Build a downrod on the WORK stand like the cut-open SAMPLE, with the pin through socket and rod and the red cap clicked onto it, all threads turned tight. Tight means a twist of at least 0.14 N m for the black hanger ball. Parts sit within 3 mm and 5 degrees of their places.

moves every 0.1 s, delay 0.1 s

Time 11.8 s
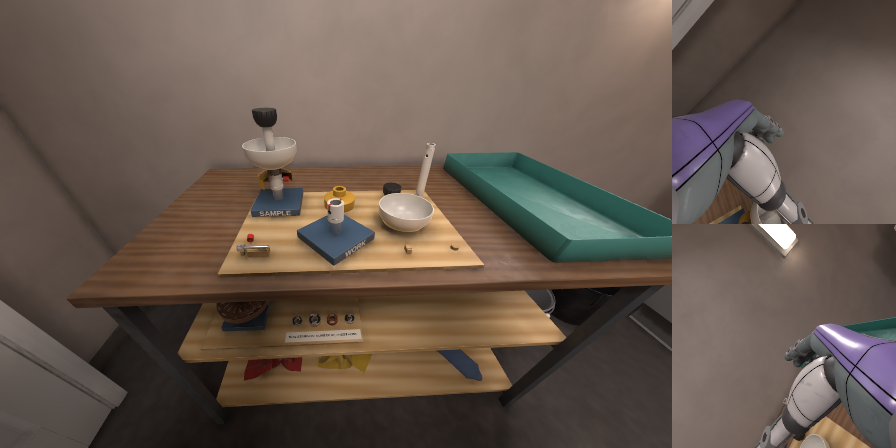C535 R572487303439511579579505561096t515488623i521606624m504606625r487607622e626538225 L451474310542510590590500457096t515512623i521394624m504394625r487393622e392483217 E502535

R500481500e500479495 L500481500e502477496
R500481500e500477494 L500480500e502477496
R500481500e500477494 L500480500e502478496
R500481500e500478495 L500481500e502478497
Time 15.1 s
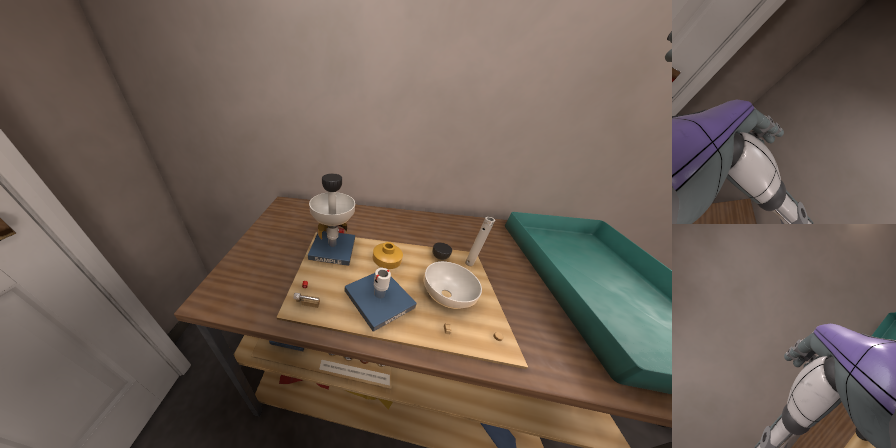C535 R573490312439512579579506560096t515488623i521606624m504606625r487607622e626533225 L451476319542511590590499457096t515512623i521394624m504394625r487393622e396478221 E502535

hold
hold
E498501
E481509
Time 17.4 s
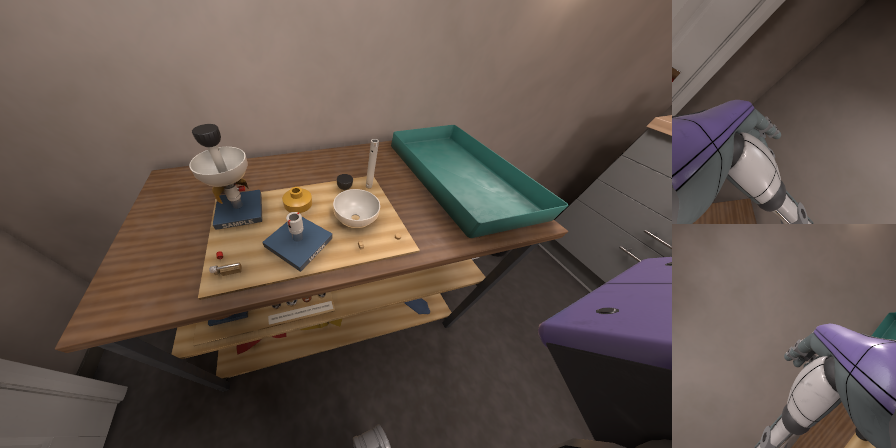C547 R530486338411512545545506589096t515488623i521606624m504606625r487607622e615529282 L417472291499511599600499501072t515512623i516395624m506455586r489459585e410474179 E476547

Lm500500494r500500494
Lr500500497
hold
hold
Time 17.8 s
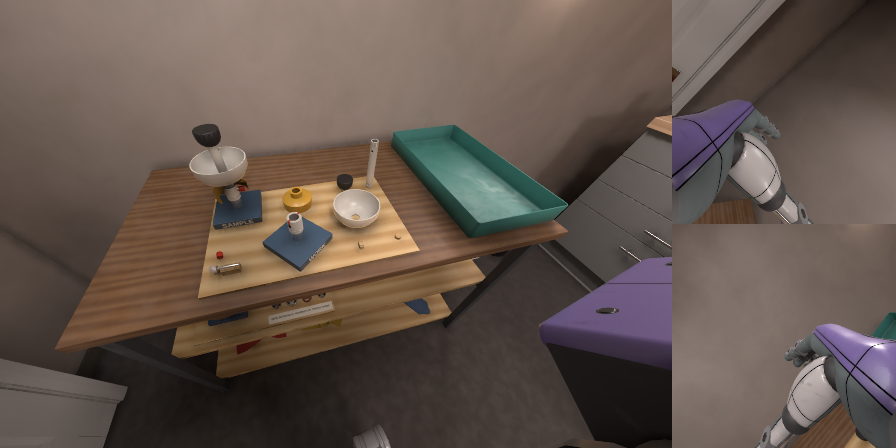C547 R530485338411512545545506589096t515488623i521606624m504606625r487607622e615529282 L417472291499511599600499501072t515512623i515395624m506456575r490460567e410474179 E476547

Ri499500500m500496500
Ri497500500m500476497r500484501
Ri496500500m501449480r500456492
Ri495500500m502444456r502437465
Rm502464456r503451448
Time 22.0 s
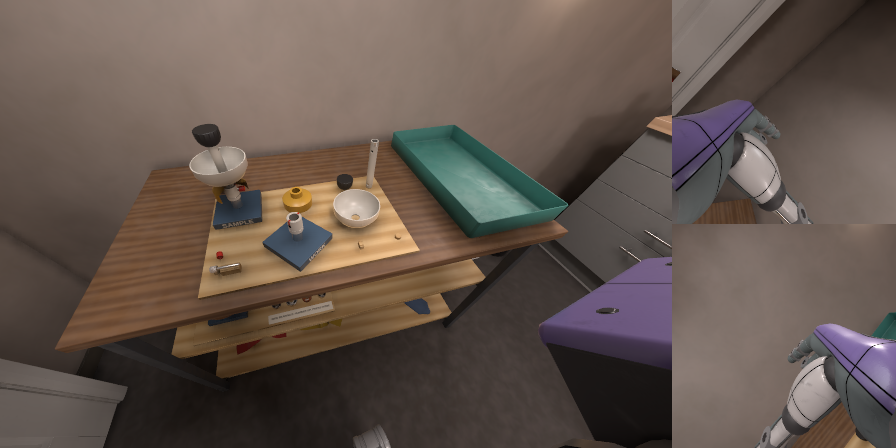C547 R530485338411512545545506589072t515488623i515605624m506544575r490540566e615529282 L417472291499511599600499501072t515512623i515395624m506456574r490460566e410474179 E476547

hold
R494508500501498498500t500505502i500490502e493509509 L497507501498503502500t500495502i500510502
R480524499502493493500t500510501i500484500e492518512 L490521501495508505500t500490502i500516502
R467535499502489489500t500511501i500484497e493516511 L484533502493513508500t500489501i500516501
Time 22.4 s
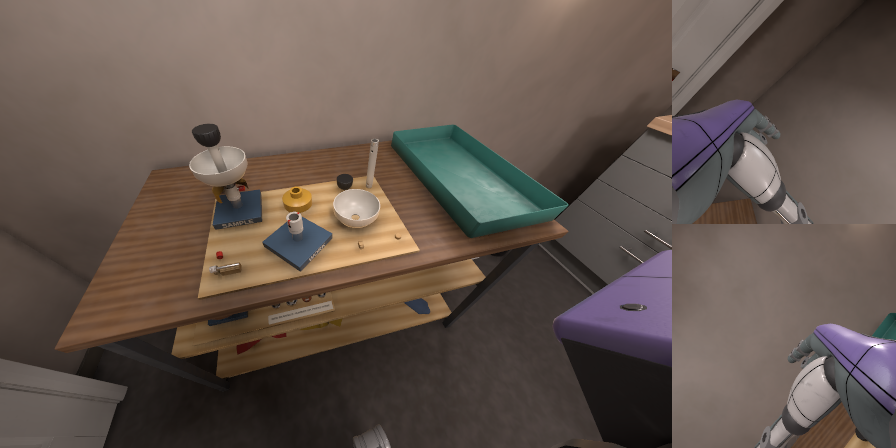C547 R529487337411513544545505589070t515488623i515604624m506544575r490540566e614531284 L416473291501512599600500499070t515512623i515396624m506456574r490460566e409475178 E476547

R463539499503488488500t500511500i500488491e496509505 L483538502492515509500t500488500i500512500
R464539498503488488500t500510496i501489484e497503504 L486539503492515509500t500490500i500511500
R465541498503488488500t500511489i501489486 L489541504491515509500t500489500i500512500
R465540499503488488500t500513483i501490491 L491543505491514509500t500488500i500512500
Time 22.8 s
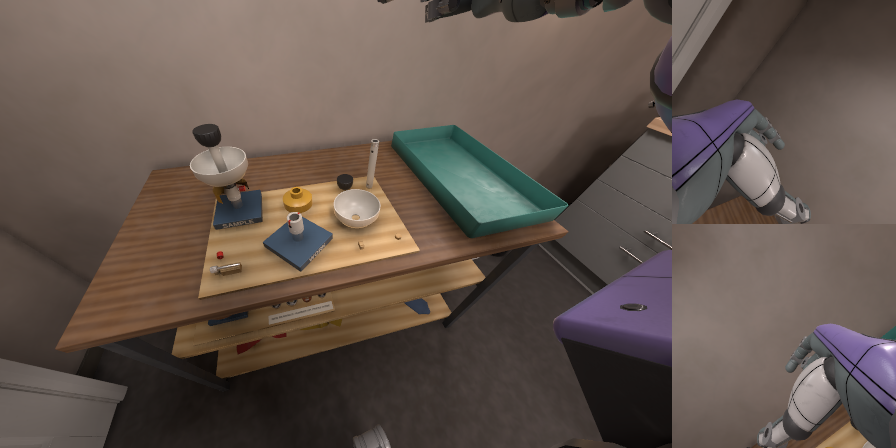C547 R514503336408527529529495596045t515503624i515583616m506544575r490540566e612536288 L411489292518524595597511478046t515497625i515415626m506456574r490460566e395495175 E476547

R463540499503488488500t500510486i501490498 L493545506491514509500t500490500i500512500
R463539498502488488500t501511492i501495500 L496545508492515509500t500490500i500505500
R465538498502489489500t501510497i500495500 L500544509492515509500t500491500i500505500e484586527
R466537499503489489500t500503499i500497499m500500499 L502546509492514509500t500491500
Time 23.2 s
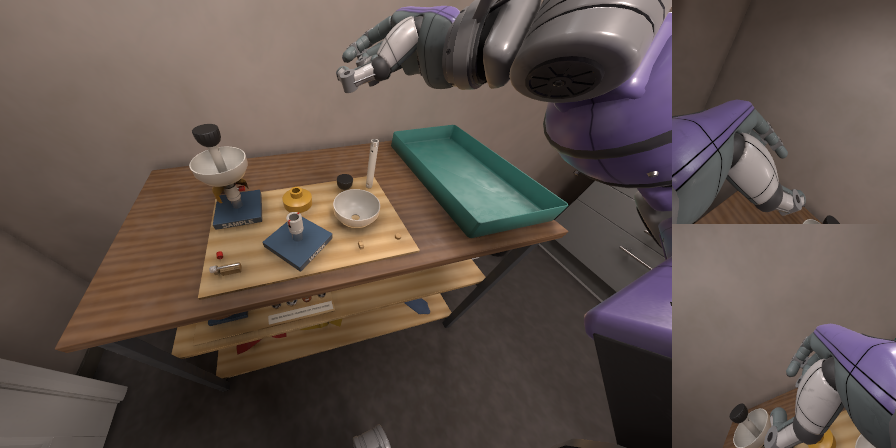C547 R499521335410542515510487599025t516517608i517570608m506544575r490540566e603544296 L408508294534538586588520457027t515485625i515429626m506456574r490460566e385524179 E476547

R466538499503489489500t500506498i501490496m500500498r500500498 L500548508491513509500t500495499i500510498r500500499
R465539498503489488500t500498500i500499500m500500499r500499500 L501547508491514509500t500500499i500501500r500499500
R464540498503488488500t501502500m500500501r500500501 L501548509491515510500t500499500i500501500
R463539498503488488500t501504499i500498500m500500501r500500501 L501549510492515510500t501484496i502513496m500500498r500500499
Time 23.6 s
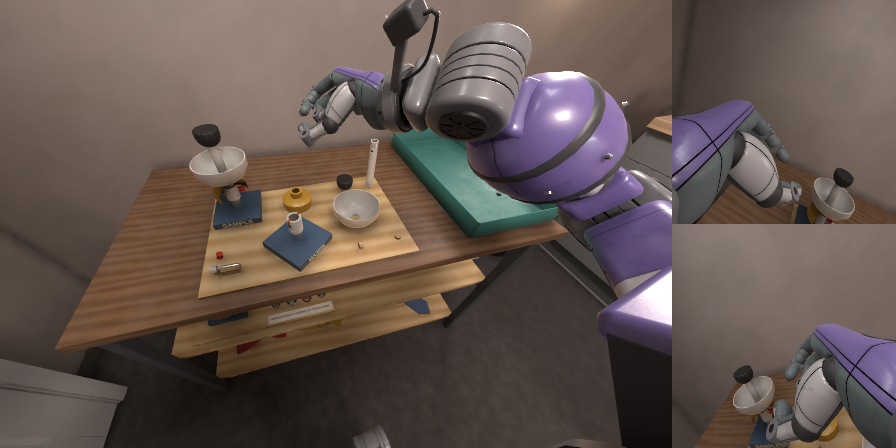C547 R484538334417556502491483598015t516524606i518564606m506543573r490540565e592554304 L410528297544553572574523437016t515477624i515435625m506456574r490460566e385545184 E476547

R463540498503488488500t500499500i500501501 L501549510491515509500t500498500i500499500m500500501r500501500
R464539498503489488500t500501500 L501547509491515509500t499500501m500500501e497494503
R464540498503489488500t500500501 L501547508492515509500t499506502m500500501r500500501e499509511
R462540498503488488500 L501549509492515509500i499496501
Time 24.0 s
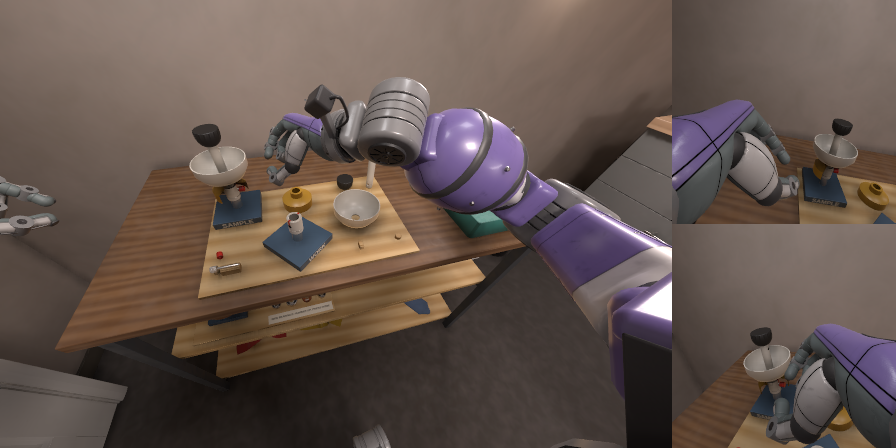C547 R467557332431572490469482593015t517525606i518567608m506543574r490540566e575561310 L411552301551570551552523418013t515473624i516434625m506456575r490460566e384546186 E476547

R462539498503488489500e467502510 L502549510492514510500
R463539498503489489500 L502548510491514510500e501520522
R464540498503489488500 L502548509491515510500e503521524
R463540497502488488500 L502542508493513508500
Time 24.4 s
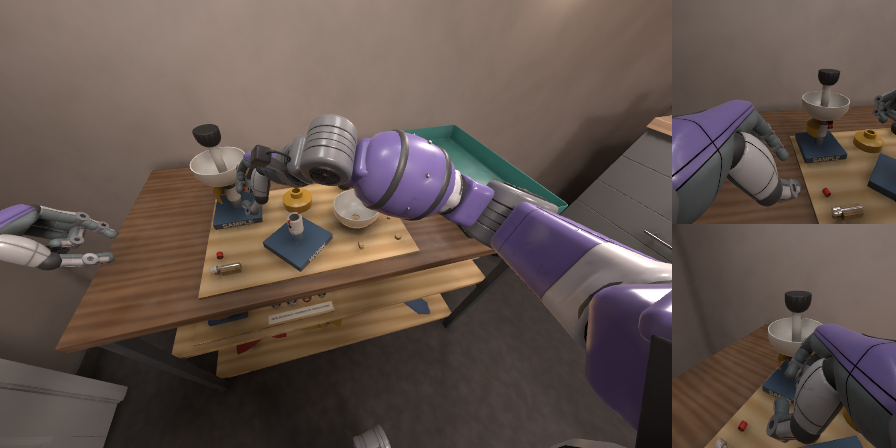C547 R451575331447583483450485585014t517526607i517567608m506543574r490540566e559563314 L411573305549581531530517406015t515474624i515432626m506456574r490460566e385555195 E476547

R462540497503488488500 L501525505496508505500
R467536497503490490500 L500508501
R482518499502495495500
R495505500
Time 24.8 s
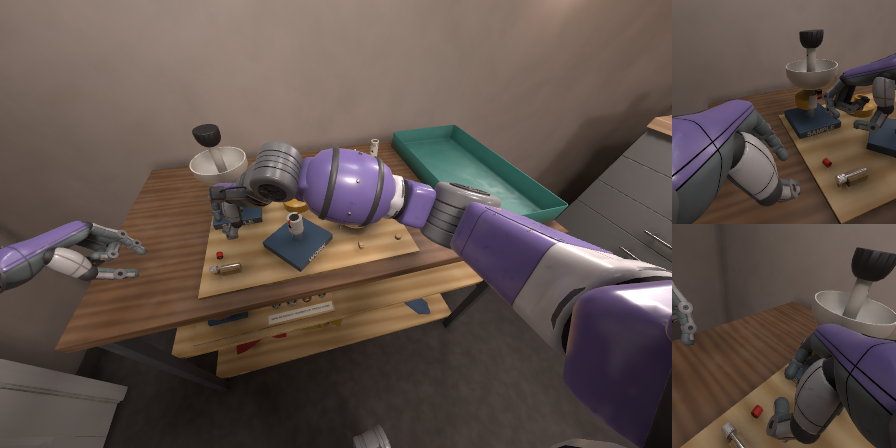C547 R439590330463590479436491576014t517526607i517567608m506543574r490540566e547564314 L412583306547586522519514403015t515474624i515432626m506456574r490460566e386559198 E476547

R500499501500500500500
R501500500
hold
R498504499t500501500
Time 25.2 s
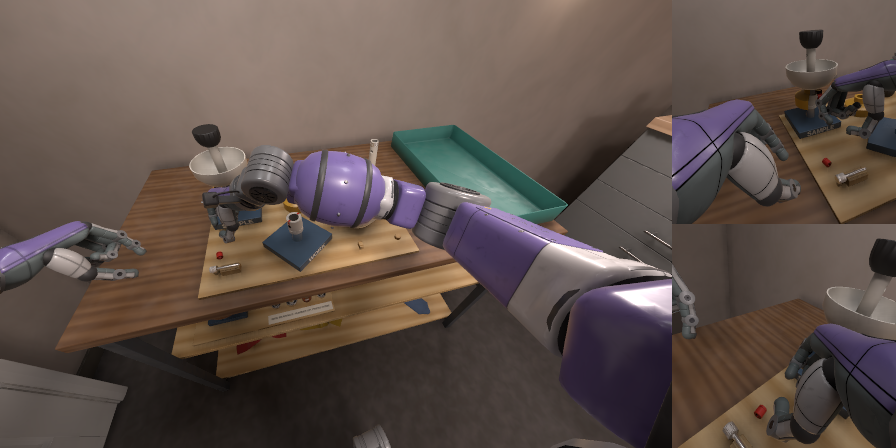C547 R437591330464591479435492575014t517526607i517567608m506543574r490540566e545564315 L412582306547586522520514403015t515474624i515432626m506456574r490460566e386559198 E476547

R492518495498498498500
R487531492496497496500
R486532491496497496500
R489527493497497497500
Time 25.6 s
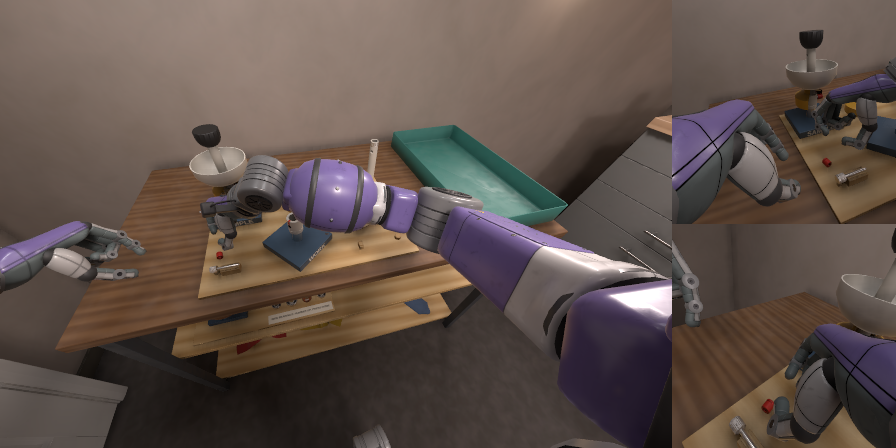C547 R435598328468591475433496574013t517527607i517567608m506543574r490540566e541566313 L412582306546586522520514403015t515474624i515432626m506456574r490460566e386559198 E476547

R494521496
R498516499
R500514500
R500512500t500503500i500496500
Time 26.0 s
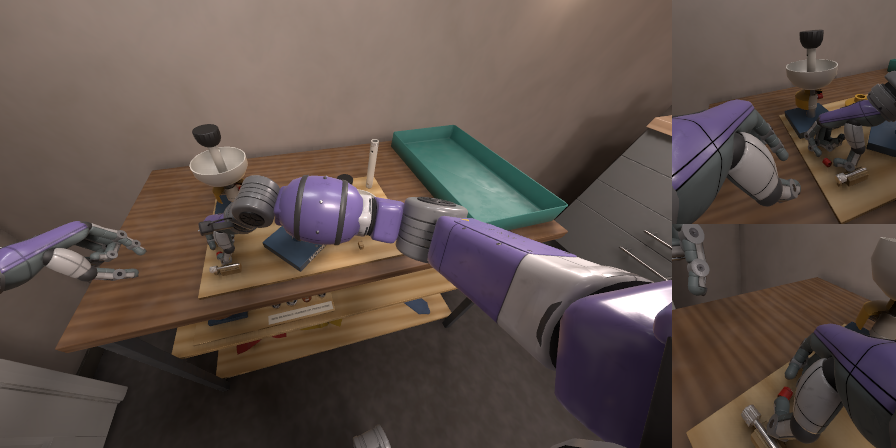C547 R432608326471591472431500572013t517527607i517567608m506543574r490540566e538568311 L412582306546586522520514403015t515474624i515432626m506456574r490460566e386559198 E476547

R501512498t500505500i500495500
Ri500495500
R500511498i501495500
Rt499504500i501495500
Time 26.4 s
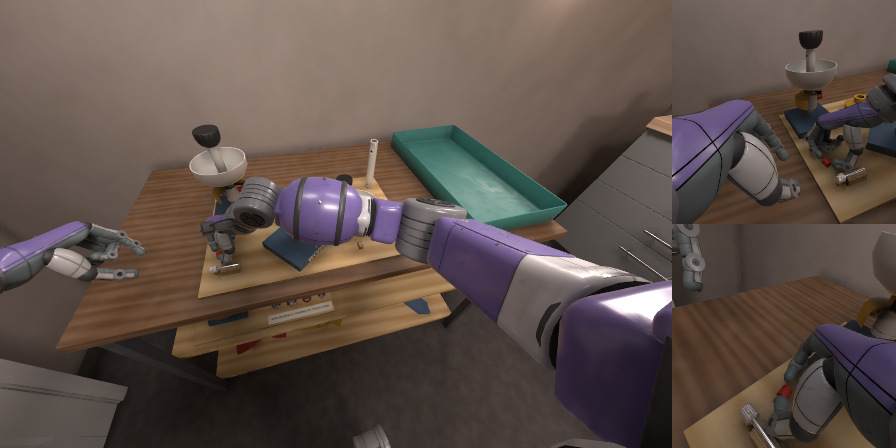C547 R432609327471591471431501572007t519531606i518563608m506543574r490540566e537569311 L412582306546586522520514403015t515474624i515432626m506456574r490460566e386559198 E476547

Ri501494500
Rt500497500i500499499
Rt501500499i500498498m500500498r500500498
Rt501502498i500496497m500500497r500500497
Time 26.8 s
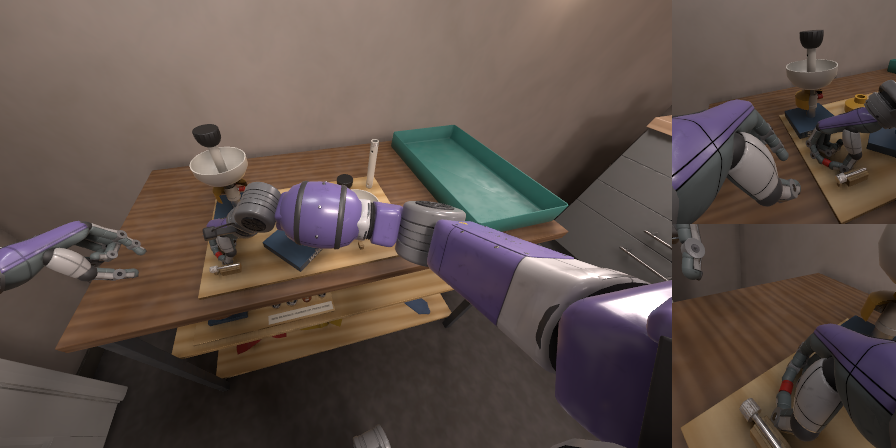C547 R432611326471591472431500572003t517533606i518559609m506543574r490540566e537569311 L412582306547586522520514403015t515474624i515432626m506456574r490460566e386559198 E476547

Rm500500497
Rt501505498i501494498m500500497r500500497
Ri501493498m500500497r500500497
Rm500500497
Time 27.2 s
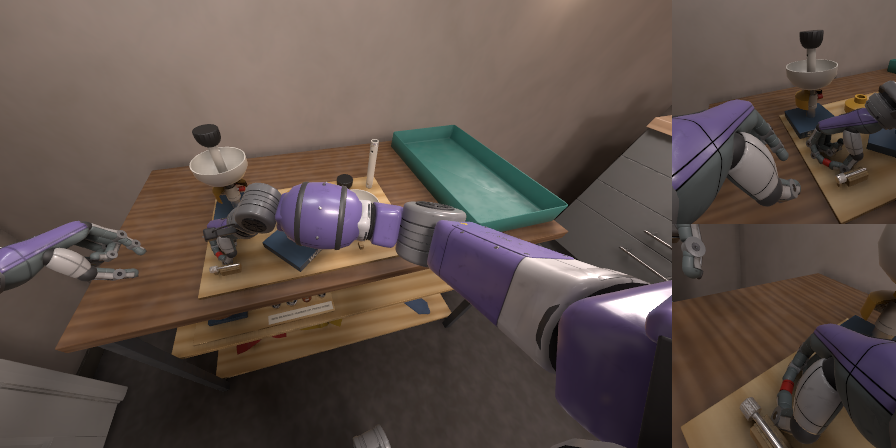C547 R432611326471591472431500572002t517534605i518559608m506543571r490540563e538570311 L412582306547586522520514403015t515474624i515432626m506456574r490460566e386559198 E476547

R501496499m500500497r500500497
R503485498500501500500m500500497
R509473497500504500500
R520471495500511499500m500500497r500501497
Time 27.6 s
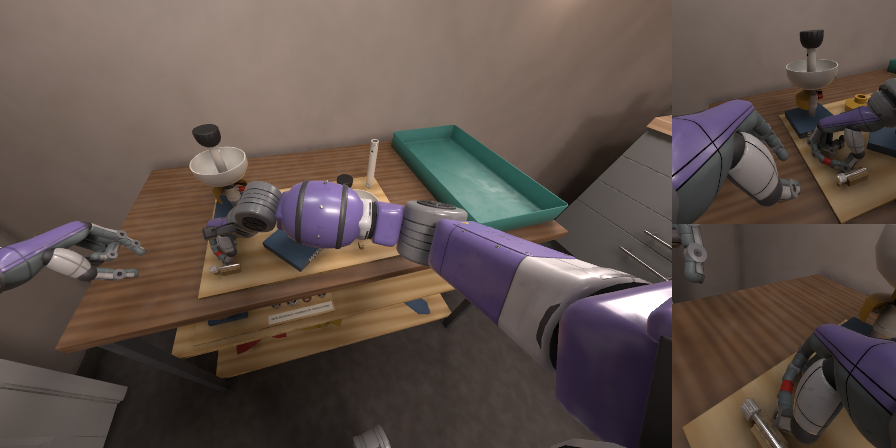C547 R433607326470591472432500573002t517534606i518559608m506543566r490540559e540568312 L412582306547586522520514403015t515474624i515432626m506456574r490460566e386559198 E476547

R530475494500517499500
R534479493500519499500t501505497m500501498
R534479492500519499500r500501499
R534478492500519499500m500501499
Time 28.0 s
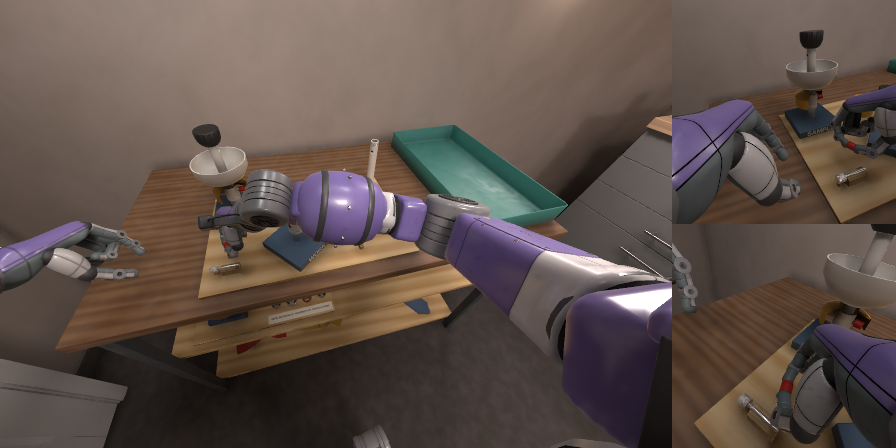C547 R443598324466592479448500585002t518534606i518558608m506544564r490541557e547568313 L412582306547586522520514403015t515474624i515432626m506456574r490460566e386559198 E476547

R535478492499519499500m500501499r500502499
R535478492499519499500
R535479492500519498500e508499500
R534479492500519498500e506493503
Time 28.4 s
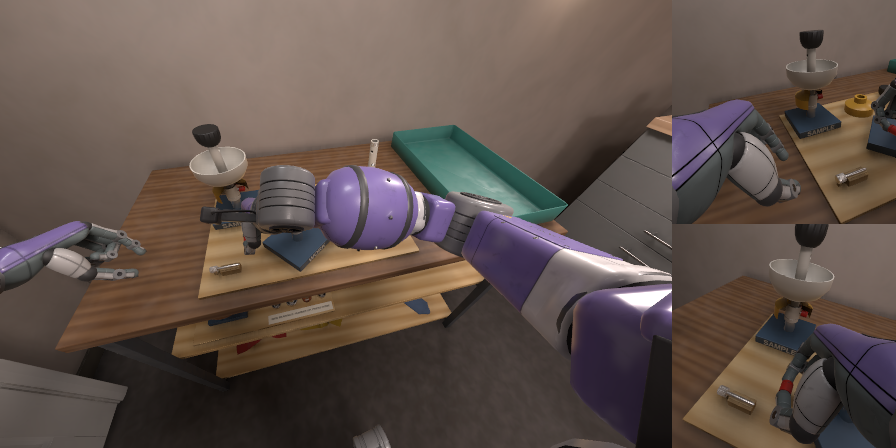C547 R457588320462592489473501596003t518534606i518558608m506545563r490543556e554567313 L412582306547586522520514403015t515474624i515432626m506456574r490460566e386559198 E476547

R534479492499519498500e506481509
R535478492499519498500e506472512
R535479492500519498500e506470512
R534481494500519498500e506468511
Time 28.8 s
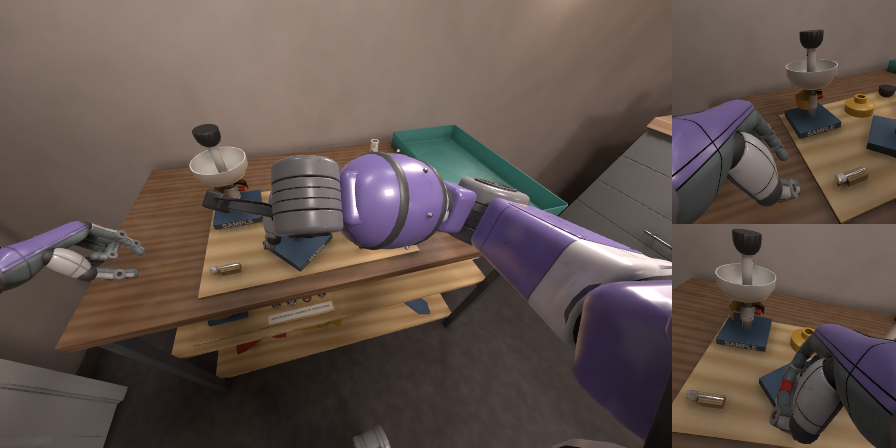C547 R472579317462592499500501600003t518534606i518558608m506545563r490543556e557560315 L412582306547586522520514403015t515474624i515432626m506456574r490460566e386559198 E476547

R534485497500519498500e510457512
R534489501499519498500e514449510
R534494506499519498500e517452505
R534500510499516498500e523464499
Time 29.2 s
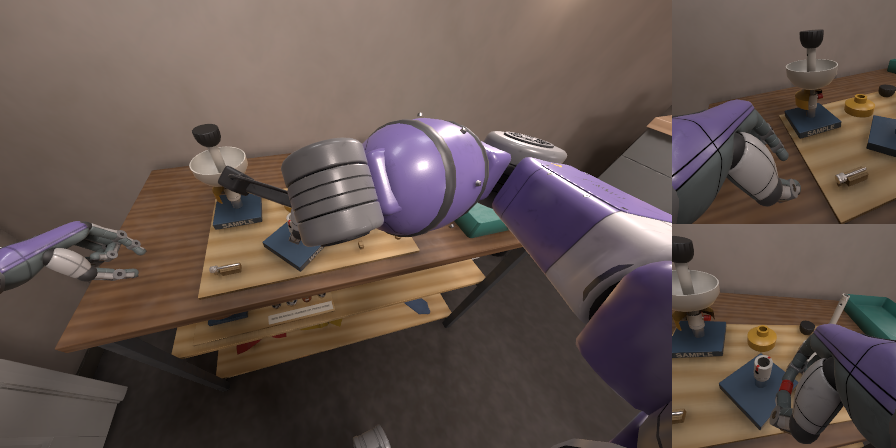C547 R486572316464593510528501596003t518534606i518558608m506545563r490543556e562543320 L412582306547586522520514403015t515474624i515432626m506456574r490460566e386559198 E476547

R534505514499514499500e529474494
R532510518499511499500t501504498i501495497e533481491
R533514520500509499500t501502499i501497498m500500501r500499501e534488487
R534519524500509499500m500499502r500499502e535500484
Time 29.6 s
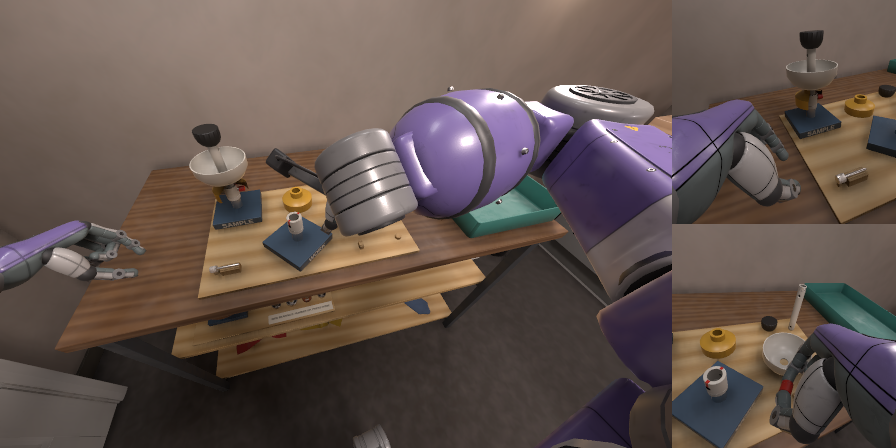C547 R500574322468593516547501588003t518534606i518558608m506545563r490543556e574531318 L412582306547586522520514403015t515474624i515432626m506456574r490460566e386559198 E476547

R533523527500509499500t500502499m500499503r500499503e533505484
R532528530500509499500i500497499
R532529532500509500500m500500502
R532528532501508500500t500503498
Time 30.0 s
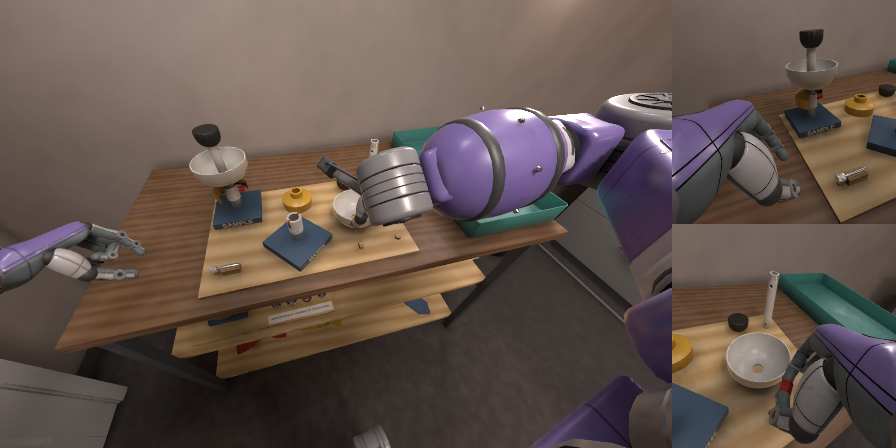C547 R515584334471594520558501581003t519533606i519558608m506544565r490542558e588532311 L412582306547586522520514403015t515474624i515432626m506456574r490460566e386559198 E476547

R533530532501508499500i501496498m500500499
R533530533500509499500t500504498i501495498r500500499
R532529531500509500500i501494497m500501498r500501498
R530530529501508500500t500505497m500501498
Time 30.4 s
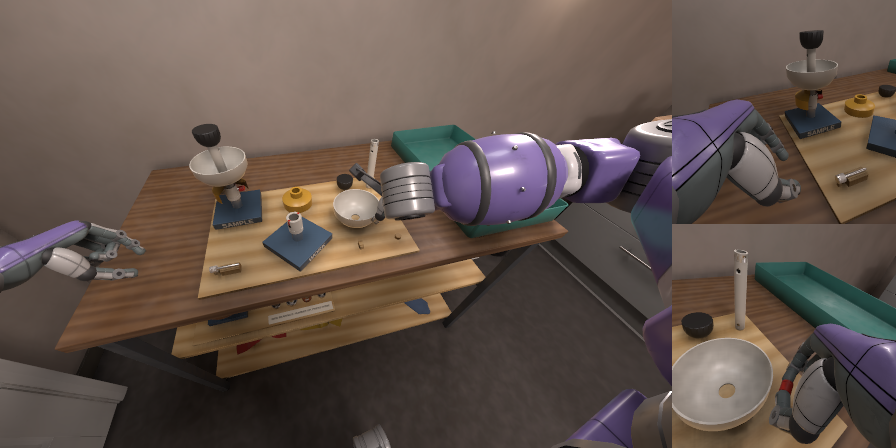C547 R529597347475594523568500573003t518534606i518558608m506544565r490542558e596536305 L412582306547586522520514403015t515474624i515432626m506456574r490460566e386559198 E476547

R524529523501506500500
R512524513500504500500r500500499
R504518504t500504498i501496498
R499509500t500501500i500499500
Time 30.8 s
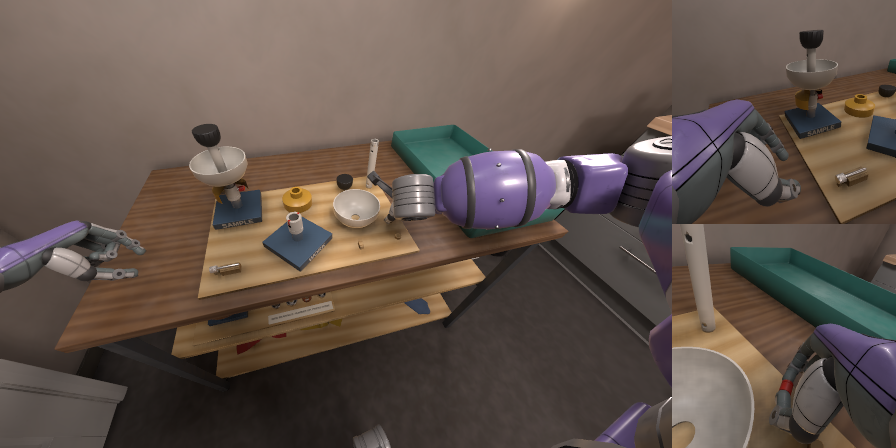C547 R539608357477594525574500567003t518534606i518558608m506545563r490543557e597539303 L412582306546586522520514403015t515474624i515432626m506456574r490460566e386559198 E476547

Rt500499500i500501500r500500501
Rt500498500i500502500
R500500500500499499500t500497500i500502500m500500501
Rt500497501i499503500
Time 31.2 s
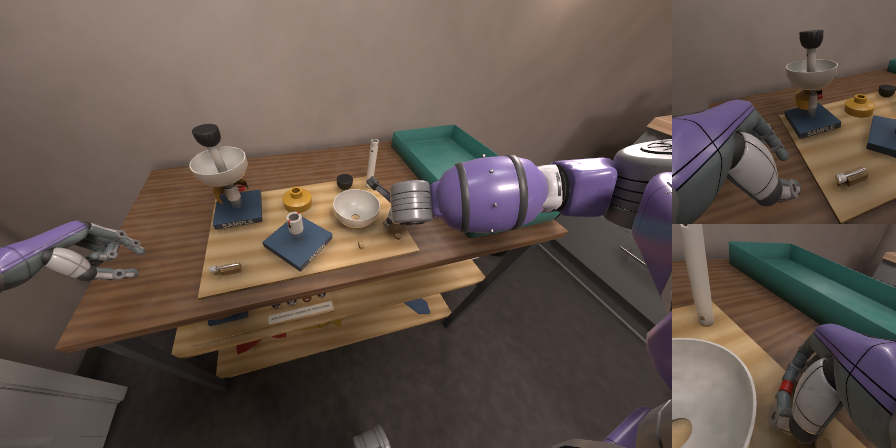C547 R539611357477594526575500566005t518533606i518559608m506545563r490543557e597540303 L412582306547586522520514403015t515474624i515432626m506456574r490460566e386559198 E476547

R500496500500500500500t500493502i499509500m500499503r500499502
R500484500t499493500m500499505r500498505
R500473500t499496500m500499507r500498506e504488498
R500468500t499499499m500499507r500498506e506486497
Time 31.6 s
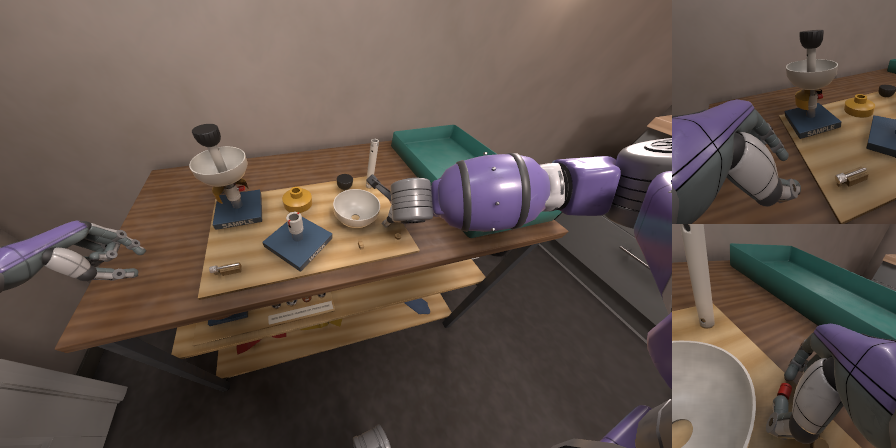C547 R539608357477594526574500567015t518526608i517567608m506544566r490542559e597539303 L412582306547586522520514403015t515474624i515432626m506456574r490460566e386559198 E476547

R500472500r500499504e505490497
R500484500m500500503e503495498
hold
R500500500r500500501
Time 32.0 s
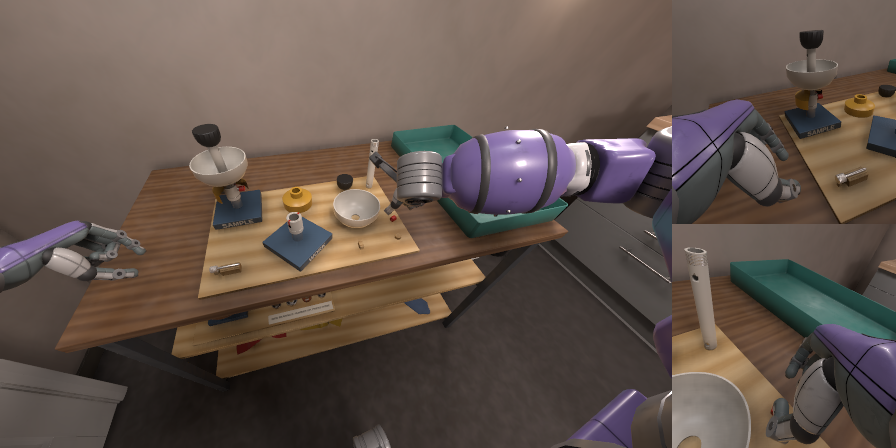C547 R539597357477594525574500567016t517525607i517569608m506543573r490540565e599535302 L412582306547586522520514403015t515474624i515432626m506456574r490460566e386559198 E476547

hold
R499496502500498500500t499496500i499504500 L505503502500499500500
R496483510500492498500t499495500i499505500 L520514507500497500500
R494470517499486495500 L534524512500496500500
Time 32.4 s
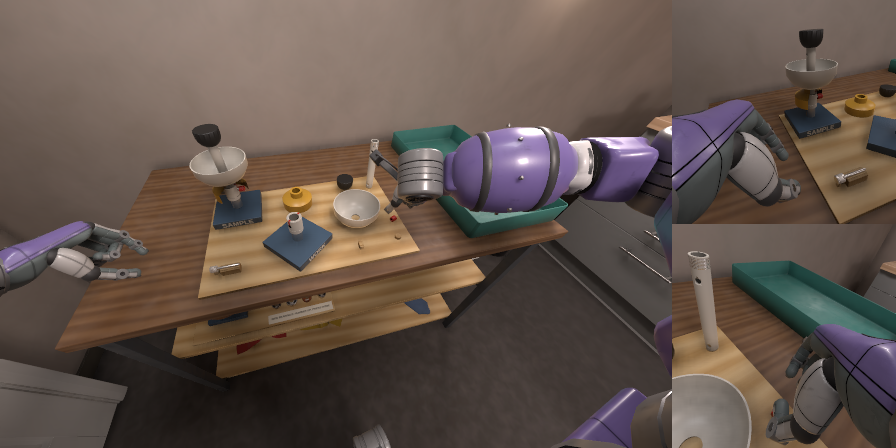C547 R538596358477594525573500569019t517523607i517571608m506544574r490540566e599535302 L413583307546586522521514403015t515474624i515432626m506456574r490460566e386559199 E476547

R494465520499483494500 L540528515500495500500
R494464520499482495500 L536525513500495500500
R494466519498483495500 L520513507
R493468519498483495500
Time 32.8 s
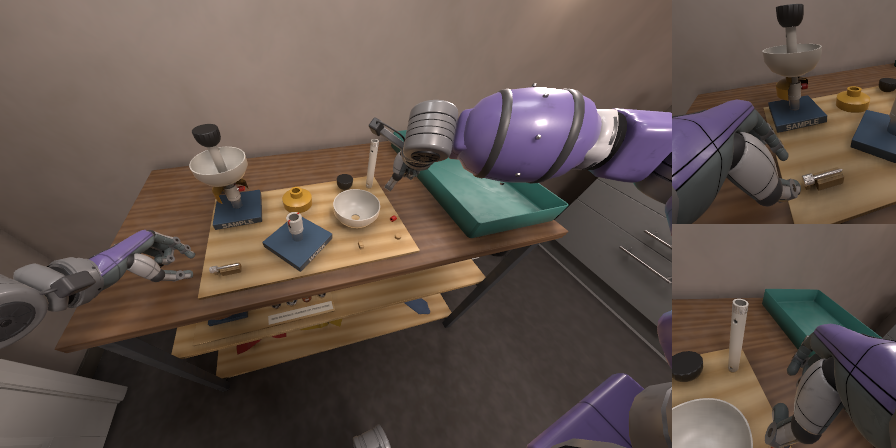C547 R536581366479596518554496584024t516520607i516574608m506544574r490540566e600531302 L428594312545586525527514405015t515474624i515432626m506456574r490460566e391570205 E476547

R492471519499482495500 L500500500
R493475519499482494500
R493479520499483494500
R493483520499483495500e492490507
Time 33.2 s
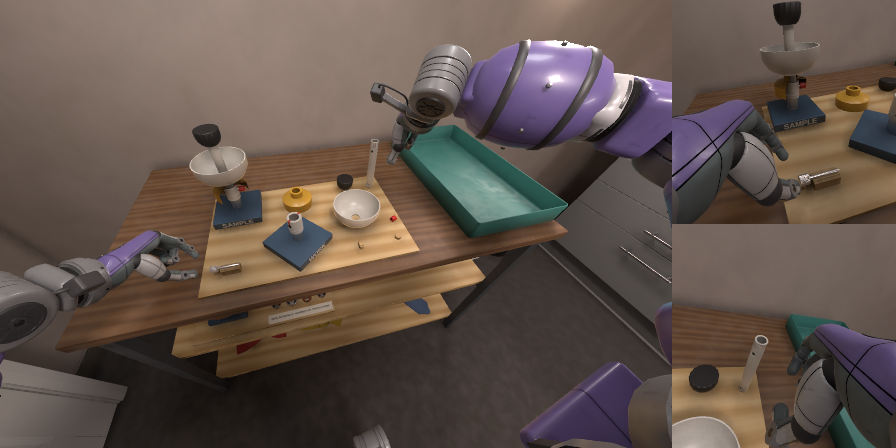C547 R533569374484598510530495595024t516520607i516574608m506544574r490540566e598527303 L429594312545586525527514405015t515474624i515432626m506456574r490460566e392571206 E476547

R493487520499483495500
R493491519499482495500
R493496518499483495500
R493499519499483495500
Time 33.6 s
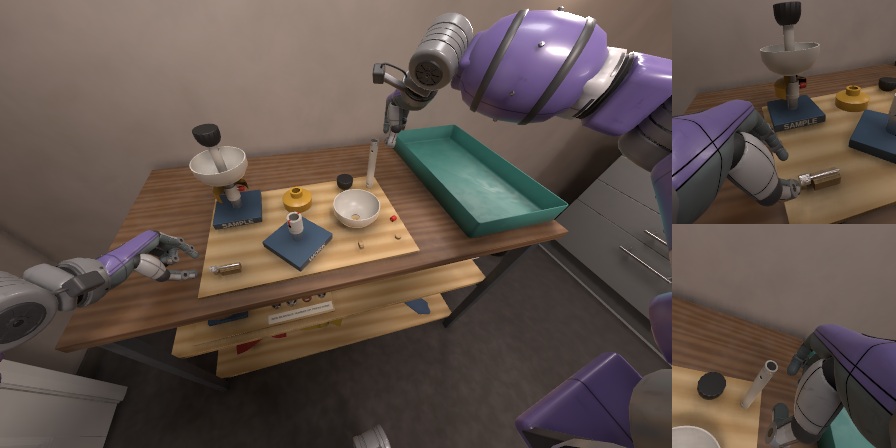C547 R530564382489599505504496600024t516520607i516574608m506544574r490540566e594524307 L429594312545586525527514405015t515474624i515432626m506456574r490460566e392571206 E476547

R492501519499483495500
R493501519499483495500
R493501519500483494500
R493501517500484495500
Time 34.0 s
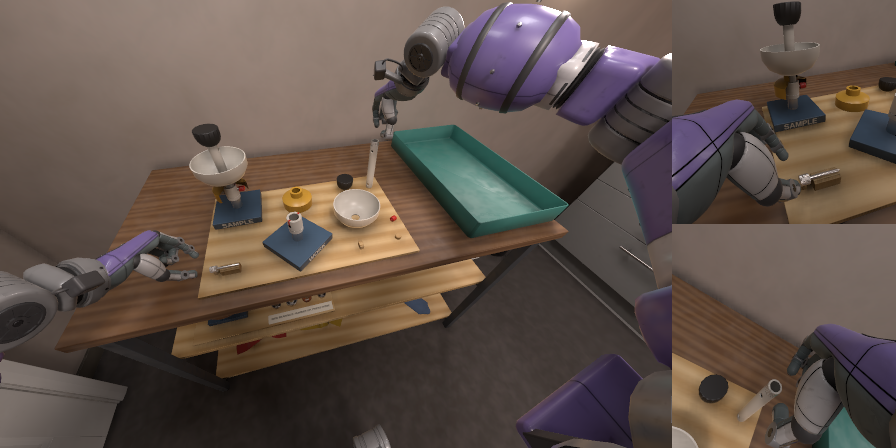C547 R527564390496600501479499598024t516520607i516574608m506544574r490540566e587523311 L429594312545586525527514405015t515474624i515432626m506456574r490460566e392571206 E476547

R496501509500491497500
hold
hold
hold
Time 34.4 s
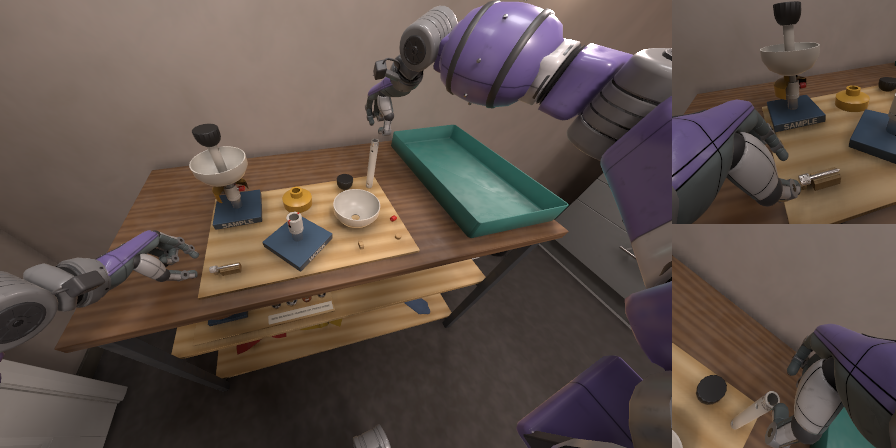C547 R526565393500600500468500595024t516520607i516574608m506544574r490540566e583523313 L429594312545586525527514405015t515474624i515432626m506456574r490460566e392571206 E476547

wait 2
Rt501499502i500502503m500500502
Rt501494510i500510512m499502516
Rt501483516i501522516m499514536
Rt501473514i505527512m499545547
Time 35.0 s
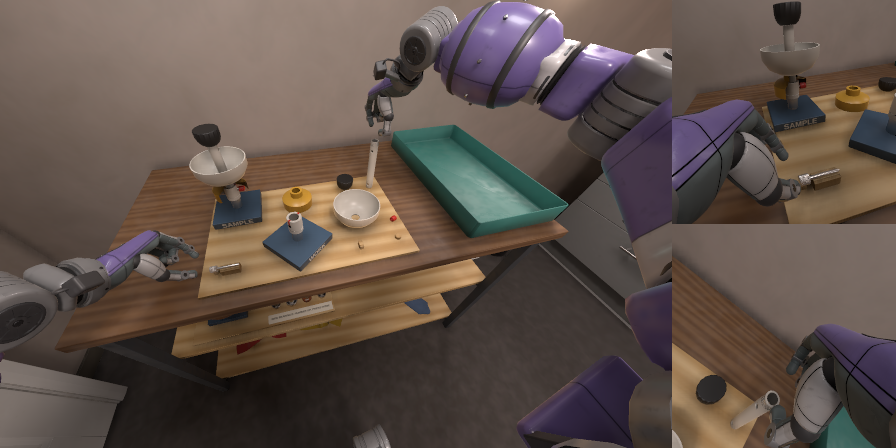C547 R526565393500600501468499595030t517517613i516580616m506543583r490540566e583523313 L429594312545586525527514405015t515474624i515432626m506456574r490460566e392571206 E476547

Rt499474507i506520505m501558535
Rt499485501i504507501
Rt498493499i504503499m501526501
hold
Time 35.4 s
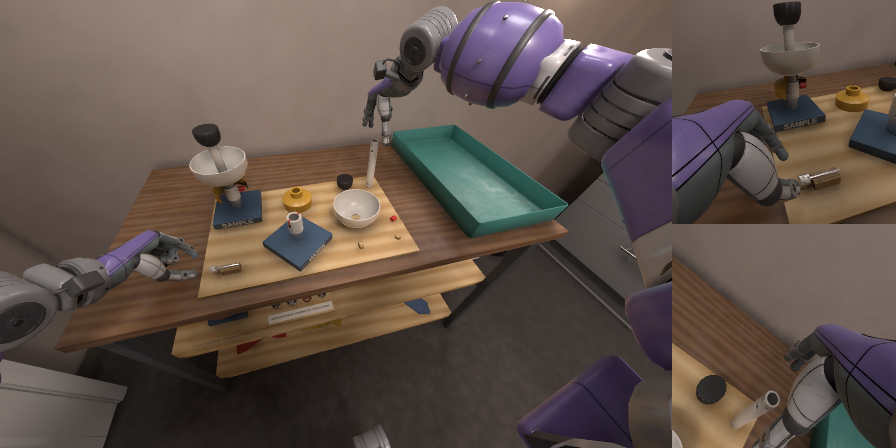C547 R526565393500600501468499595096t517490623i522604625m506600626r490540566e583523313 L429594312545586525527514405015t515474624i515432626m506456574r490460566e392571206 E476547

hold
Rm500501500
R500502501t500503501i500499500m500496500 L501502500
R500510501t500508501i500494500m500491500 L504508502
R500518500499499500500t500511501i500491499m500487500 L508516504
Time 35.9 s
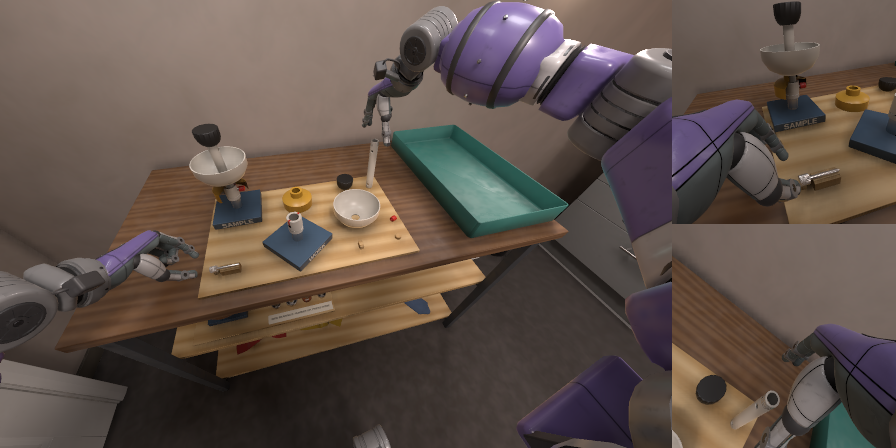C547 R526565393500600501468499595096t515488623i524601626m506606625r490540566e583523313 L429594312545586525527514405015t515474624i515432626m506456574r490460566e392572206 E476547

R501522500t500511500i500493499m500487500 L510518505
R501521501t499512500i500492499m500487500 L509517505
R500517500t499513500i500489500m500488500 L507513504
R500512500t500507500i500495500m500495500 L505510503t500496500i500504500
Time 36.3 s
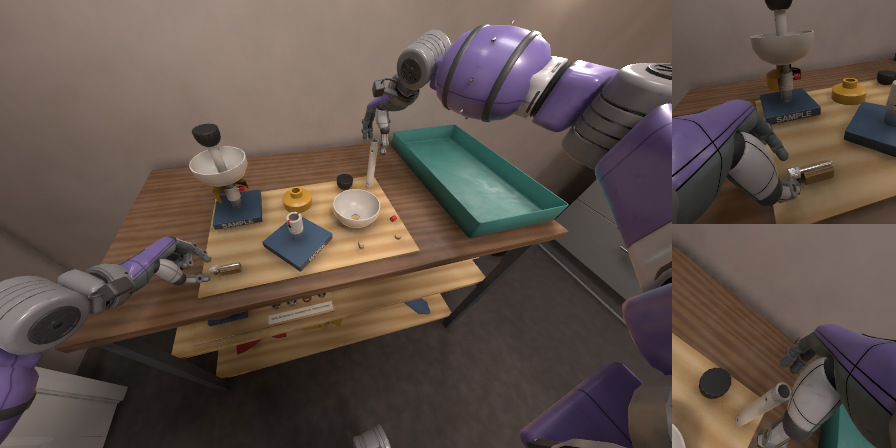C547 R526573394500600500467500594074t515501624i523591625m506590625r490540566e583526313 L432601314545586525527514405015t515474624i515432626m506456574r490460566e395576207 E476547

R500506500t500505500i500495500m500495500 L502505501t500494500i500506500
R500502500500501500500t500504500i500495500m500495500 Li500506500
R500500500500500500500t500505500i500495500 L500500500t500495500i500506500
Ri500495500m500495500 Lt500496500i501506500
